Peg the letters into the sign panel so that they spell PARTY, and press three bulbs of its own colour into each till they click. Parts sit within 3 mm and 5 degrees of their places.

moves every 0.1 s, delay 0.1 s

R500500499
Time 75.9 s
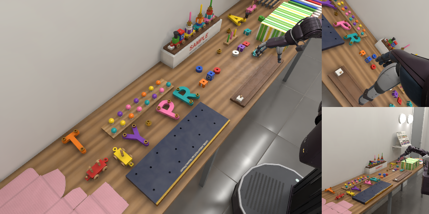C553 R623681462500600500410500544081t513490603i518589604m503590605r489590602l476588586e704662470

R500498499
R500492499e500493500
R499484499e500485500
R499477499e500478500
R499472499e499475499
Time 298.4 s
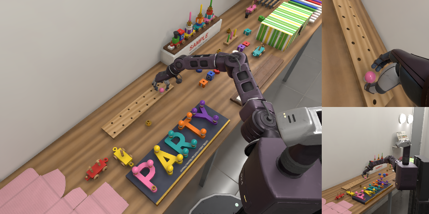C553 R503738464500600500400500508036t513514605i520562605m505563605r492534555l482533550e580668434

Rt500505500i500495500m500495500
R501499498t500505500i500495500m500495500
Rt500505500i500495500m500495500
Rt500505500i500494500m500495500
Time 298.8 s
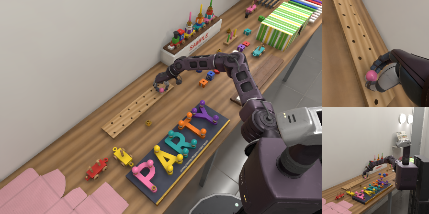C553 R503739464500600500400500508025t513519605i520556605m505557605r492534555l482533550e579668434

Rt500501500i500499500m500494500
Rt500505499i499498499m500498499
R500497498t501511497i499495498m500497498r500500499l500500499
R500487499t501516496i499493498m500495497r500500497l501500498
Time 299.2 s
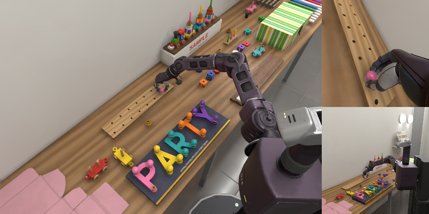C553 R503739464500600500400500508021t513520605i520554606m505553606r492534555l482533550e579668434

R500473497500499501500t501512497i499494499m500496498
R501461490500497500500i499494498m500495498r500500498l501500498
R501457479500495500500r500500498l501500498
R501463464500491499500t500512497i499493498r500500498l500500498
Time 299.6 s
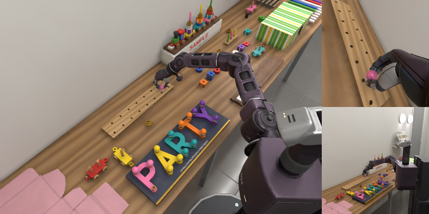C553 R503731463500600500400500507019t513522605i520554606m505553605r492534553l483533548e583668434

R501473450500487499500t501514496m500494497r500500498l500500498
R500482441500485499500t501515496i499492498m500493497r500500498l500500498
R499488438500484499500r500500498
R498490436499483499500r500501498l500501498
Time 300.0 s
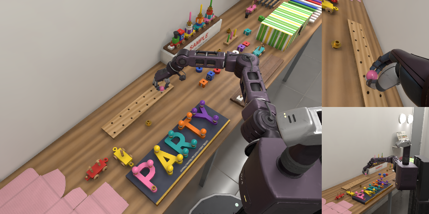C553 R503719447500600501400501493019t513522605i520554606m505553605r492533550l482533545e590669434

R497492436499483498500
R496493436499483499500
R494495435499483499500
R492497435499483499500r500501499l500501499
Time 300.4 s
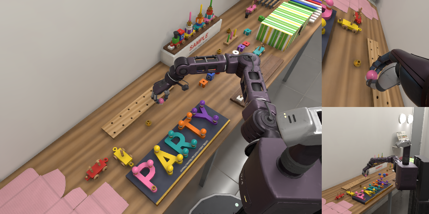C553 R503716424502600501404502472019t513522605i520553606m505553605r492534548l482534544e590668434

R490499436500483499500
R489500437499484500500
R488501437499484500500
R489502437499484500500r499501499
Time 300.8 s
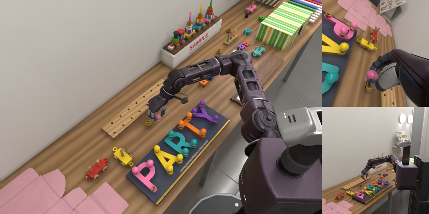C553 R500715400502600502412503452019t513522605i520553606m505553605r492535547l482535543e581666434

R491502436499484500500
R494502436499485501500
R496501436499485501500
R498499437499485501500
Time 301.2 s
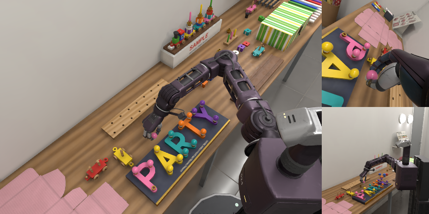C553 R496716377502600501424502435019t513522605i520553606m505553605r491536547l482535543e565664432

R500499437499485501500
R502498436499485501500e454485478
R503500437499486501500e453484473
R503505440500487501500
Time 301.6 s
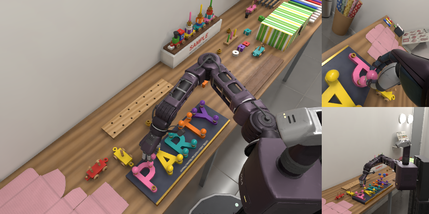C553 R496716353501600500438501421019t513522605i520553606m505553605r491536547l482535543e548662425

R504514446499488500500
R503521463499491500500
R502524481
R501517494
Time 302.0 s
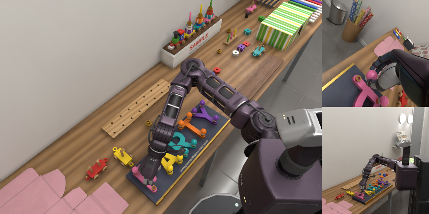C553 R497720333500600500451500413019t513522605i520553606m505553605r491536547l482535543e532661414

hold
hold
hold
R501505499
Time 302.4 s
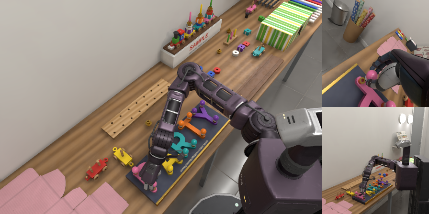C553 R497724332500600500452500412019t513522605i520553606m505553605r491536547l482535543e531663413

R502511499
R502514500
R501511499
R500506499
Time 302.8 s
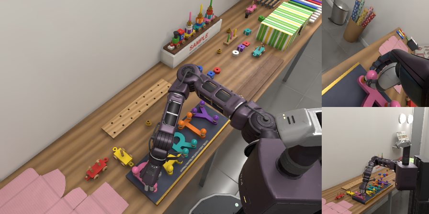C553 R498728332500600500452500412019t513522605i520553606m505553605r491536547l482535543e531665413

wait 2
R501500499
hold
R501501499
R501503499
R501504499
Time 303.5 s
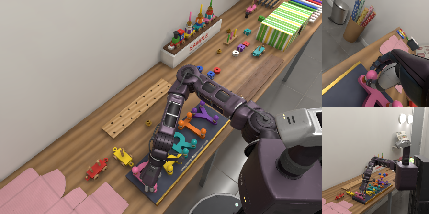C553 R498729332500600500452500412019t513522605i520553606m505553605r491536547l482535543e531667413

R500505499
R500505499
hold
R501503499
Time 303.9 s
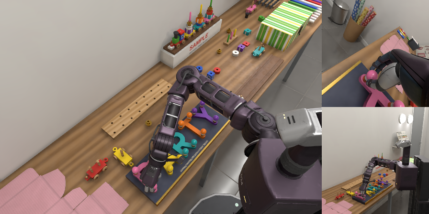C553 R498731332500600500452500412019t513522605i520553606m505553605r491536547l482535543e531667413

hold
R501501499
R501497499
R501496499
R501496499
R501497499
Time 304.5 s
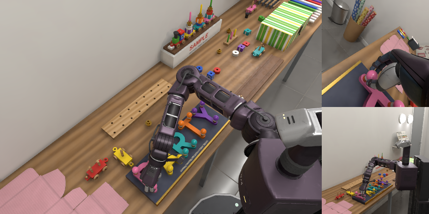C553 R498730332500600500452500412019t513522605i520553606m505553605r491536547l482535543e531667413

hold
Rt502515496i498492497m500494498
hold
hold
R501500499t501508498i499496499m500497499
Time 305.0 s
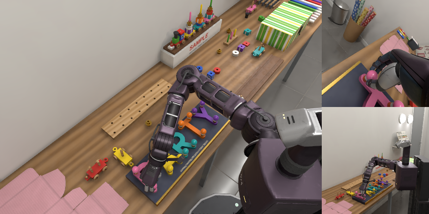C553 R498730332500600500452500412019t513522605i520553605m505553605r491536547l482535543e531667413

R501502499t500499500i501500500m500499500
Rt500498500i500502500m500502500
R501499499t500496500i500504500m500504500
R501488499t500491500i500512500m500512500r500500501l500500501
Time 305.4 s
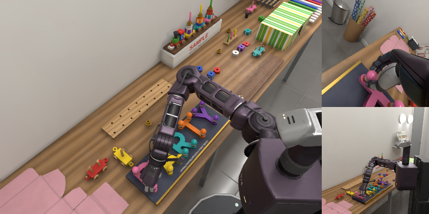C553 R498730332500600500452500412022t513520605i521554605m505554605r491536547l482535543e531667413

R502476498t500486500i500517500m500518500r500498505l500499504
R508463493t500489500m500513500r500499504e501476500
R515456487t500494500r500498503e500474499
R522454481r500500504l501498503e498472496
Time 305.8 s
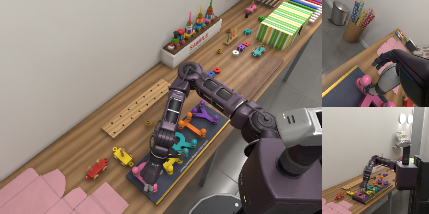C553 R499721331500600500452500412052t512507605i520571605m505571606r491534551l482534546e531663413

R525457478l501499503
R523465479
R517474484r500500502
R509486490t500501500l500500501
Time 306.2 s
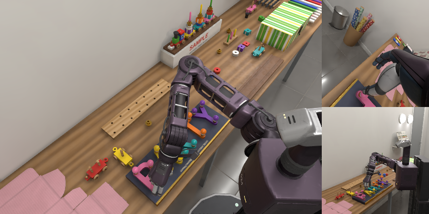C553 R508706324500600500452500412054t512506605i520572605m505572605r491534554l482533549e530653411

hold
hold
hold
hold
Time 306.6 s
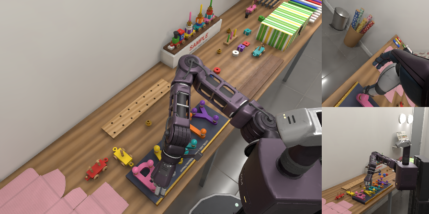C553 R509703323500600500452500412053t513507605i520572605m505572605r491534556l482532550e529651409

R501500499
hold
hold
hold
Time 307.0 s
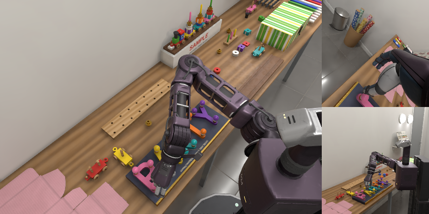C553 R509703323500600500452500412053t513507605i520572605m505572605r491534556l482532550e529651409

hold
hold
hold
hold
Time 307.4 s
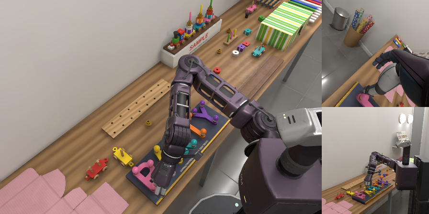C553 R509703323500600500452500412053t513507605i520572605m505572605r491534556l482532550e529651409

done
